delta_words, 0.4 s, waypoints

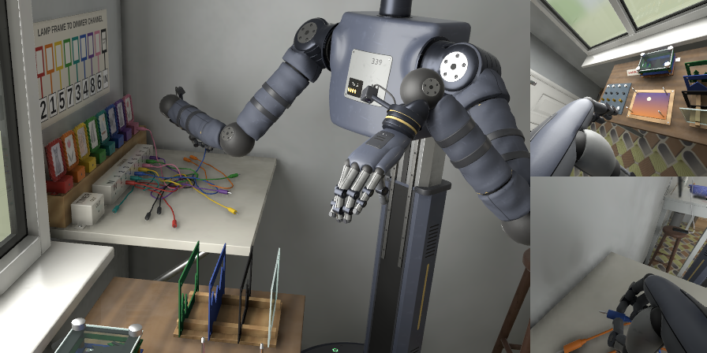R -166 586 1885, -4 87 50, 100 1 6, 1, tips 17 35 106, 18 57 108, 6 45 63, -10 43 56, -22 42 51. L 184 386 952, 0 100 0, 79 0 61, 96, tips 15 12 123, 21 -106 124, 4 -106 125, -13 -107 122, -28 -104 102. Base. Camera 646, 2 34 94, 100 -5 0

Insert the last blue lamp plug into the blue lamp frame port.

R left 68 up 26 near 44 ccw 32 close 1t501508496i501492496m500500500r499501500l500500500 L right 0 B500500500
